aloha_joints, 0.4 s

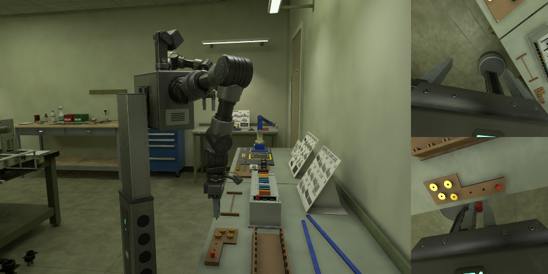R joints 17 103 -114 126 7 -23 -60, 26 -541 156, 0 0 -100, -63 -78 0, 15. L joints 132 39 -131 100 -73 29 144, 520 362 478, 0 0 -100, 0 -100 0, 110. Torso joints 920. Base. Camera -549 -1492 605, 48 86 -15, 87 -49 -2
[2.312, 0.688, -2.289, 1.754, -1.277, 0.504, 2.508, 1.00, 0.298, 1.805, -1.993, 2.199, 0.127, -0.402, -1.039, 0.13, 0.920, 0.000, 0.000, 0.000]

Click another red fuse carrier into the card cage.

[2.313, 0.689, -2.288, 1.754, -1.277, 0.505, 2.508, 1.00, 0.355, 1.787, -1.565, 2.329, -0.410, -0.502, -0.684, 0.00, 0.920, 0.000, 0.000, 0.000]
